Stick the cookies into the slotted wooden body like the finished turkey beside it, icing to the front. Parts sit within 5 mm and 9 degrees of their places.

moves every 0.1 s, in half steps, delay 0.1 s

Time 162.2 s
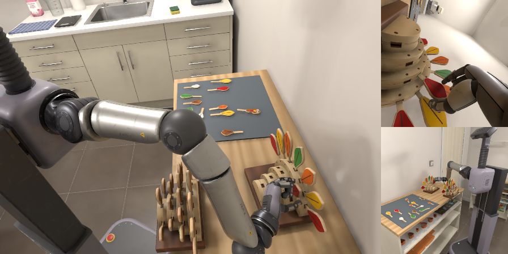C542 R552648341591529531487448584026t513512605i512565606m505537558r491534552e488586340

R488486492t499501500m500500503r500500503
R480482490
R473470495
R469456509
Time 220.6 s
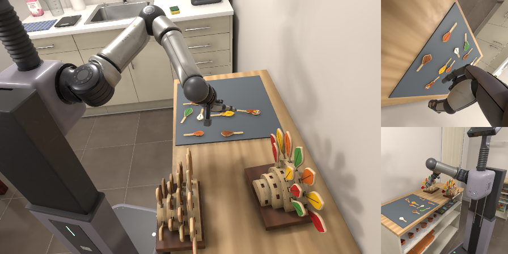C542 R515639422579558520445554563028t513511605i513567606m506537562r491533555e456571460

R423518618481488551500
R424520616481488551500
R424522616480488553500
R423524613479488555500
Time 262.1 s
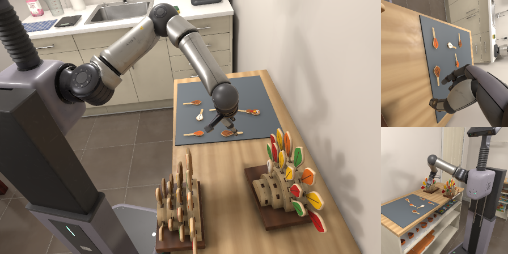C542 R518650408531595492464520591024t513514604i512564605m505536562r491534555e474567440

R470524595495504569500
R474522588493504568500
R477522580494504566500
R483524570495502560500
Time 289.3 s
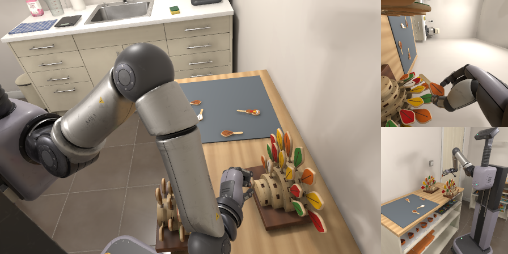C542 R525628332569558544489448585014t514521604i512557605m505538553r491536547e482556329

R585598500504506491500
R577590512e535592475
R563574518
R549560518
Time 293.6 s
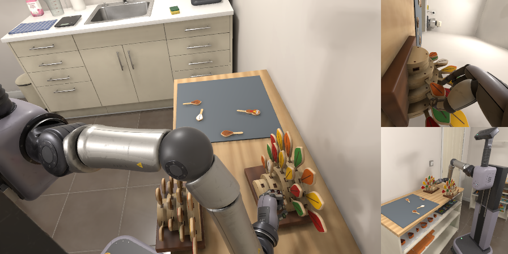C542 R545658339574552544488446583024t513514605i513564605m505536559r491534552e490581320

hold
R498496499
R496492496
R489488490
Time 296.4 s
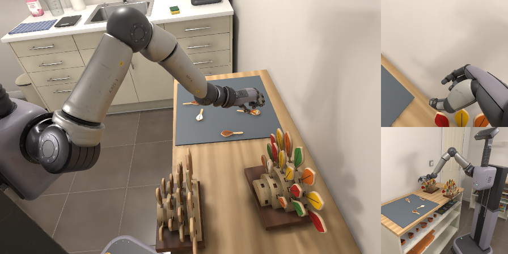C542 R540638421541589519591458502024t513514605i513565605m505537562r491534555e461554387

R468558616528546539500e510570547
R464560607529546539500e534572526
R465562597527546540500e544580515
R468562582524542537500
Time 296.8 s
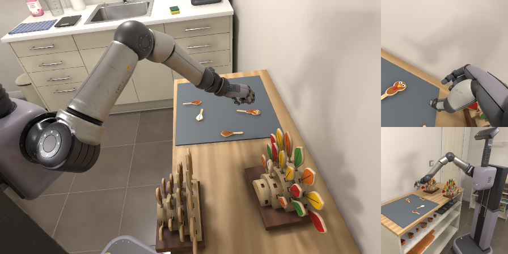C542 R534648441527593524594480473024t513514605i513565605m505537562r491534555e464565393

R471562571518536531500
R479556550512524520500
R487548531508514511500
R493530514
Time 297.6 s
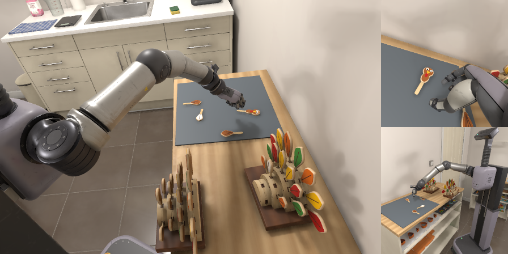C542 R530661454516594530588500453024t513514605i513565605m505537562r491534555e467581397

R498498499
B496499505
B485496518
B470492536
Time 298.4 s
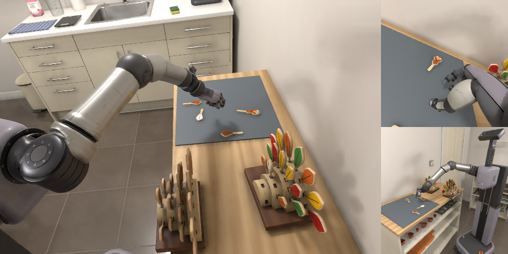C542 R503661456510594533595500470023t513514605i513565605m505537562r491534555e453580389

B464489544
B478494526
hold
hold
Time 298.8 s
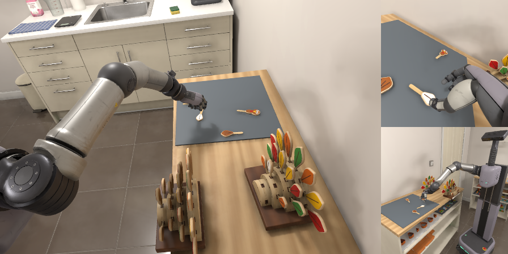C542 R491661455507594534598500479023t513514605i513565605m505537562r491534555e446581384

hold
hold
hold
hold
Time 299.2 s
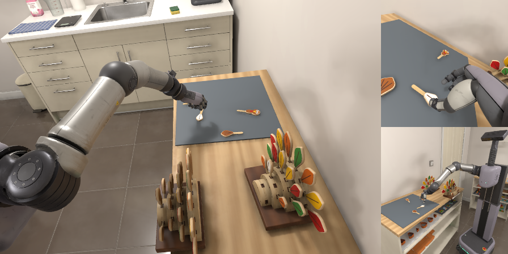C542 R492662456507594533598500478023t513514605i513565605m505537562r491534555e447581385

hold
hold
hold
hold
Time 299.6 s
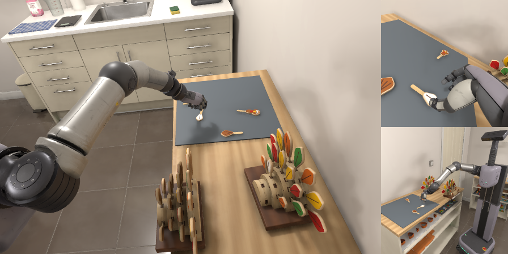C542 R492662456507594533598500478023t513514605i513565605m505537562r491534555e447581385

R498530495
R498562490
R498572490500498500500
R499560493
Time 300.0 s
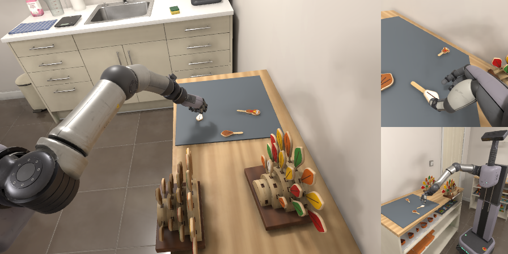C542 R492669455507594533598500479023t513514605i513565605m505537562r491534555e447586385

R497538496
R497524496
hold
R498506499
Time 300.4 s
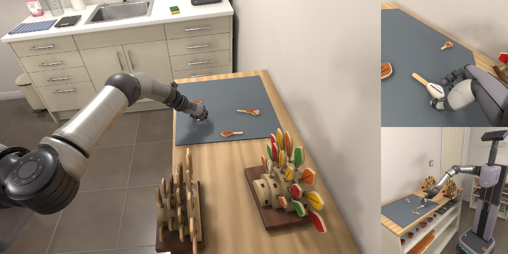C542 R492674455507594533598500479023t513514605i513565605m505537562r491534555e447590386

hold
hold
hold
Rt500504500i500496500
Rt500505500i500495500
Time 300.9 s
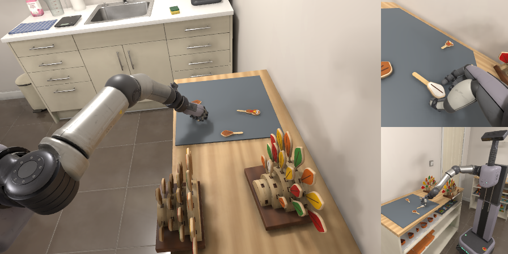C542 R492675455507594533598500479023t513515605i513564605m505537562r491534555e447590386

Ri500495500
Rt499505500i500495500
Rt499504500i500495500
Rt499505500i500495500
Rt499503499i500497499
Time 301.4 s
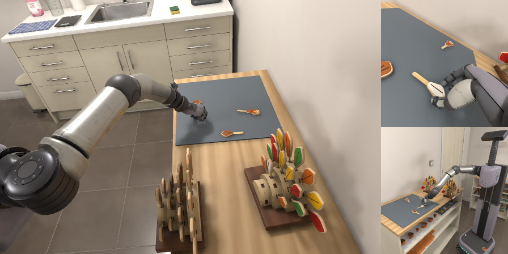C542 R492675455507594533598500479016t513519605i513558606m505537562r491534555e447590386

Rt500507498i501493498m500500499r500500499
Rt501511497i502489497m500500497r500500498
Ri501490498
Rt500506499i501494499m500500497r500500498
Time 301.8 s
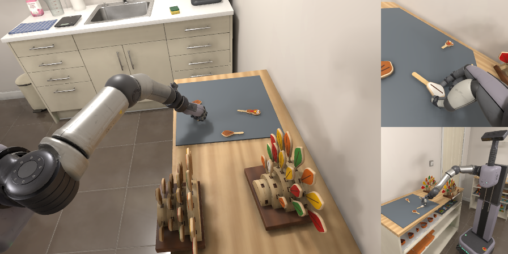C542 R492675455507594533598500479014t513520604i513557605m505537560r491534553e447590386

Rt499504499i500496499m500500497r500500498
Rt500504499r500500498
Rm500500498r500500498
Rr500501498
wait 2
R498492499
R498486499
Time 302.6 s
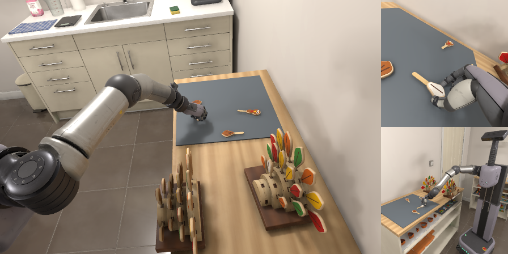C542 R492675455507594533598500479015t513519604i513558605m506537556r491535550e447590386

R498474499
R498462499
R496452498
R497446496
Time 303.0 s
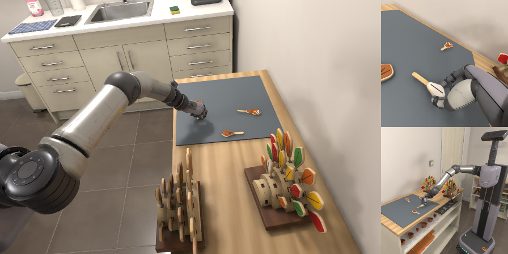C542 R492671455507594533598500479015t513519604i512558605m506537556r491535550e447586385

R503434490500496496500
R510420480499492488500e489424486
R522404464499480475500
R531394451496470462500
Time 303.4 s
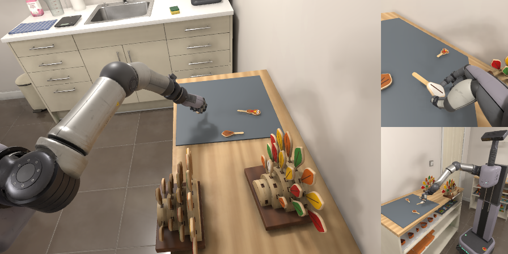C542 R493661453509594533598497482015t513519604i512558605m506537556r491535550e446575383

R539390437494462454500
R541392427491460451500t500506499i501495499
R541394418489460450500t500507499i501494499m500501499r500500499
R540396411487462451500t500508499i501492499m500501498
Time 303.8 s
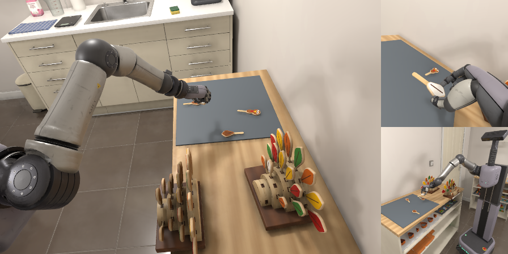C542 R500643444525590534596472503015t513519604i513558605m506537556r491535550e436559379

R539400405486464453500t500509498i501491498r500501498
R538404403485466454500t501510498i502490497m500500498
R537408400482466455500t501511498i502489497
R535412399480466454500r500500499
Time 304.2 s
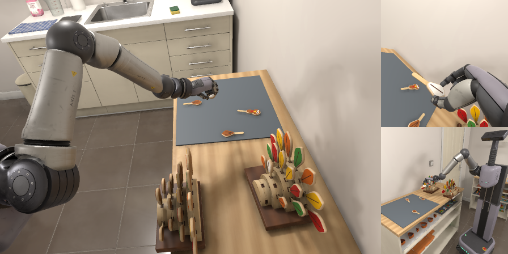C542 R507627429542584534583449524015t513520604i513557605m506538554r491536548e434547370

R532418395478466455500i501490498m500500499
R531424393476468454500
R532430386473470455500
R534436383471470454500
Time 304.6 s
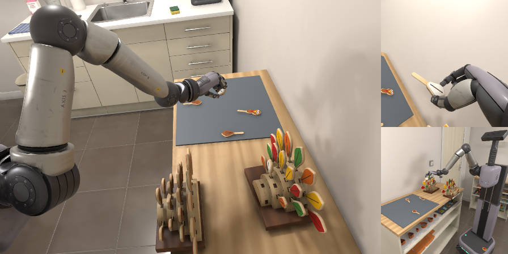C542 R514614411556576533562435544014t513520604i513557605m506538553r491536547e438538358

R534446378470472453500e515472438
R535454377468472453500e502488474
R536468375464474451500e504504502
R535478377462474452500e521512508
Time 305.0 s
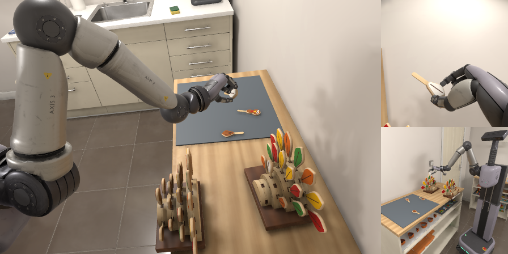C542 R521605392570565531536431563014t513520604i513557605m506537553r491536547e439534351

R537496378459476453500
R540512379457478452500
R542532385457482452500
R541548391454484453500
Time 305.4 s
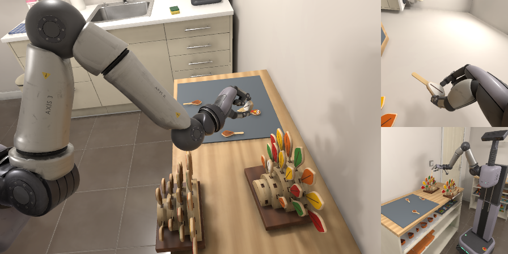C542 R528604372582551528508442581014t513520604i513557605m506537553r491536547e448538352

R541568400457488456500
R543586410462490463500t501506498i500493498e611576480
R542604425471494472500t501503499i500496499m500500501r500500501e614584465
R541616440482496482500m500500502
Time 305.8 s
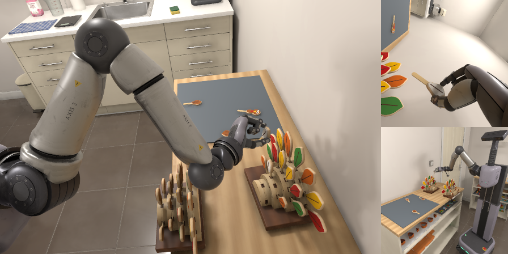C542 R535615356590537524491462592015t513520604i513557605m506537553r491536547e465550350

R534616459r500499502
R526608475496500496500m500500502
R520592488
R512576495
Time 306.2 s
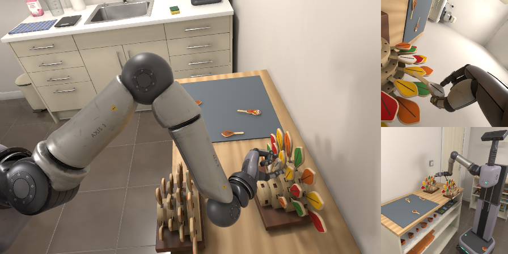C542 R541633349592532524487468594016t514519604i513558605m506537555r491535549e478563344

R508556497
R504538500
R502522501
hold
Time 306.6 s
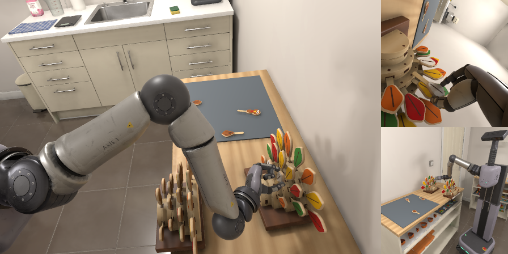C542 R543642349592532523487468594016t514519604i513558605m506537555r491535549e482569342

hold
hold
hold
R497502501498500499500
R498506504496500498500
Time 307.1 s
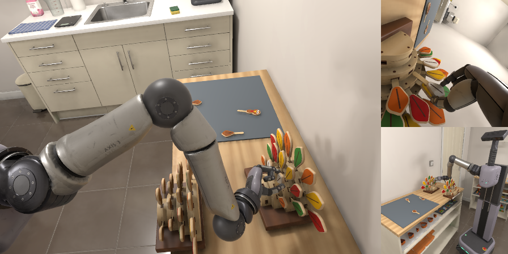C542 R543643349592532523487468594016t514519604i513558605m506537555r491535549e482570341

R497510505
R497510505
hold
hold
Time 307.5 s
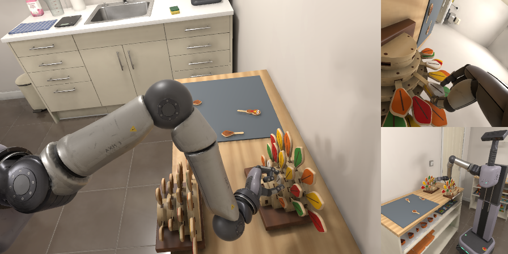C542 R543645349592532523487470594016t514519604i513558605m506537555r491535549e483571341

R497500501
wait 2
R498506504498502499500
R496514507
R497522510
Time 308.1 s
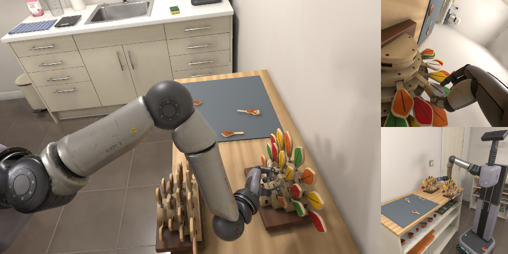C542 R543646350592532522488470595016t514519604i513558605m506537555r491535549e483571341

R498524508
R497520505
R498512504t499503499i500497499m500500501r500500501
R497506501t500501500i500499500m500500501r500500501
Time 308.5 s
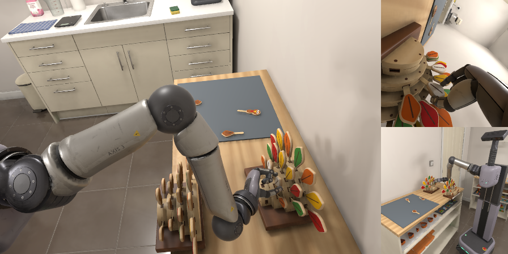C542 R543650351592532522488471595016t514519604i513558605m506537555r491535549e484574341

R496502498t500499500i500501500m500500499r500500499
Rt500498500i500502500m500500499r500500499
Rt500496500i500503500
R498500499t500495500i500504500
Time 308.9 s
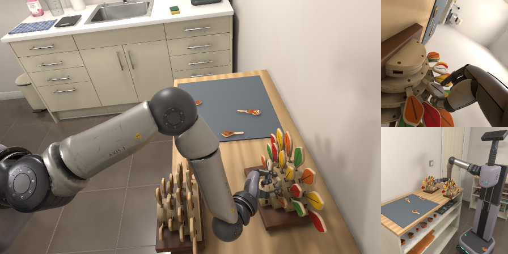C542 R543650351592532522488471595018t513518604i512560605m506537555r491535549e484574340

Rt500497500i500505500m500499503r500499503
Rm500500505r500499505
Rt499499500m500499506
Rr500500504
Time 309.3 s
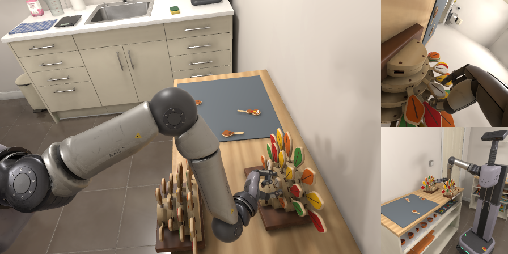C542 R543650350592532522488471595024t513514604i512565605m506537558r491534552e484574340

Rm500500503
R498494499
R495490497
R487484496
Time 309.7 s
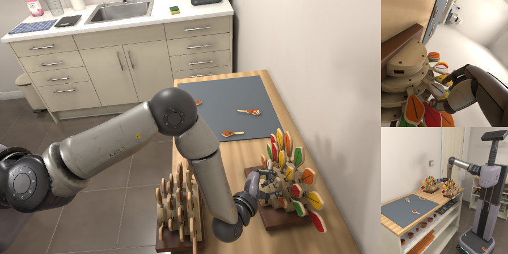C542 R543650350592532522488471595025t513514604i512565605m506537562r491534555e484574341

R479478492
R480462495
R484444501e478458513
R487420513
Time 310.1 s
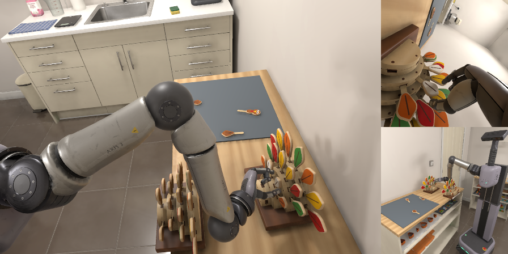C542 R540645349592532522488471595025t513514604i512565605m506537562r491534555e482570343

R485402526t500498500i500502500
R483392547496498503500
R483390570495498506500
R484402595489496513500
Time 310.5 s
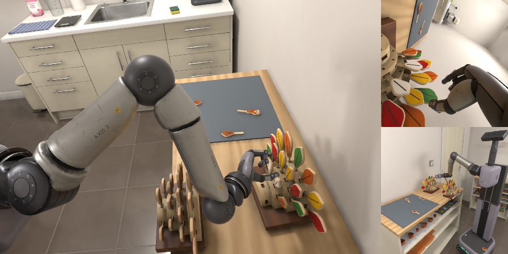C542 R538629356591534522488472595027t512512604i512567605m506537562r491534555e472557349

R486418612486496515500
R486440625483496516500
R486458634483496516500
R486474639484496519500
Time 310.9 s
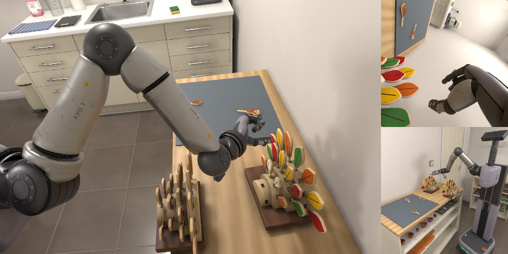C542 R536619375588544521488479597027t512512604i512567605m506537562r491534555e455547359

R485488642484496519500e441492537
R485500642484496519500
R485512640485496517500
R486522639485496517500
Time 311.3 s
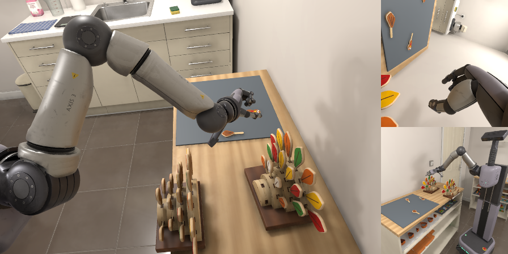C542 R534618397582554518487486598027t512512604i512567605m506537562r491534555e447547365

R487532637484496519500
R487544632481494520500
R486554625481494520500
R489562606484494519500
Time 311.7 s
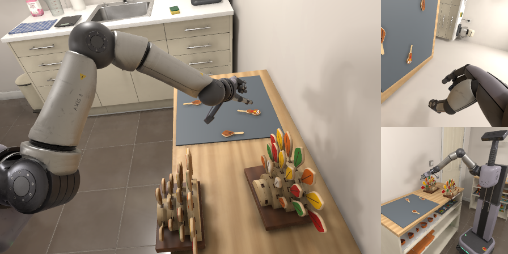C542 R532625419575565514486495599027t512512604i512567605m506537562r491534555e448553370

R491564585486496515500
R495560555
R495550531
R496534513499500502500
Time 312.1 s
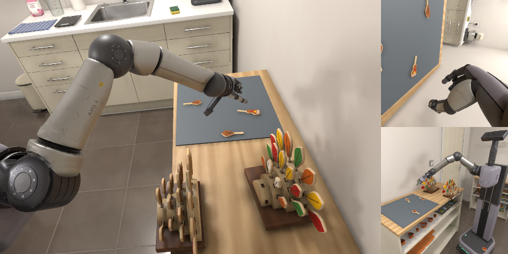C542 R531636431570570511484500599027t512512604i512567605m506537562r491534555e453561373

hold
hold
hold
hold
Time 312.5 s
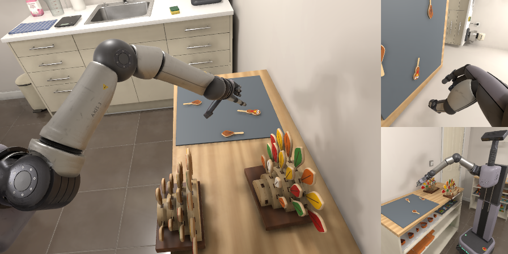C542 R531638431570571511484500599027t512512604i512567605m506537562r491534555e453563374

hold
hold
R497496496
hold
R497496496
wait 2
B499504500
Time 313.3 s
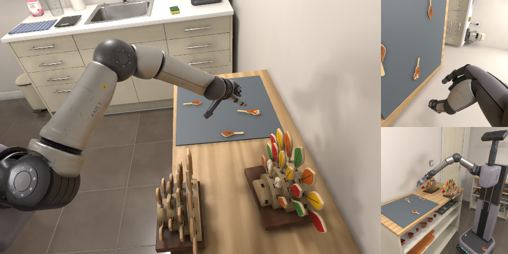C542 R531638431570571511484500599027t512512604i512567605m506537562r491534555e453562374

B496516499
B492530498
B489537497
B490533498
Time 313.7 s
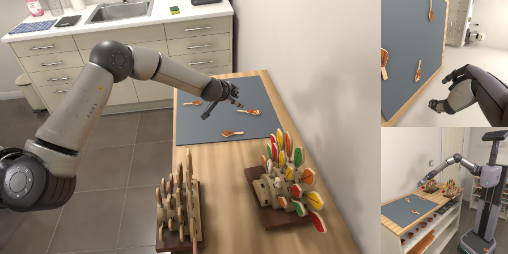C542 R524639430570571511485500599027t512512604i512567605m506537562r491534555e442562373

B495518499
hold
hold
hold
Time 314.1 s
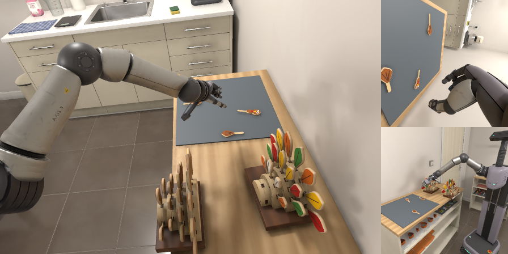C542 R516638429570570511485500599027t512512604i512567605m506537562r491534555e438562373

hold
hold
hold
hold
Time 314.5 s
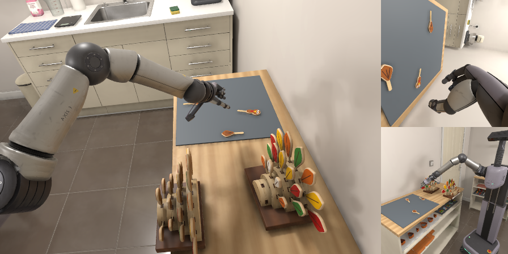C542 R516638429570570511485500599027t512512604i512567605m506537562r491534555e438562373

hold
hold
hold
hold
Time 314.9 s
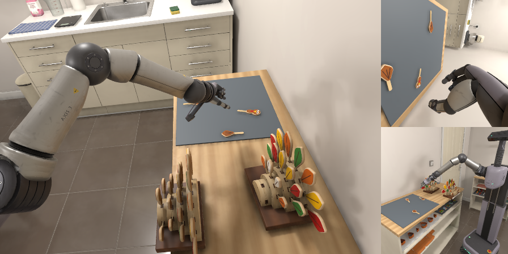C542 R517638429570571511485500599027t512512604i512567605m506537562r491534555e438562373

hold
hold
R498510499
R496526498
R496548498
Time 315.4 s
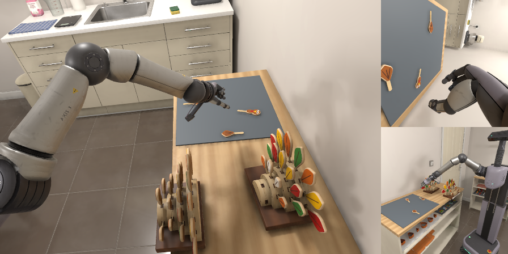C542 R517639429570571511485500599027t512512604i512567605m506537562r491534555e438563373

R498566499
R498582499
R498592499
R496590498
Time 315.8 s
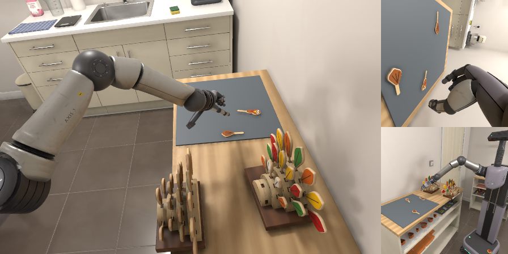C542 R517650429570571511485500599027t512512604i512567605m506537562r491534555e439572377

R496580498
R496564500
R496546498
R496528498
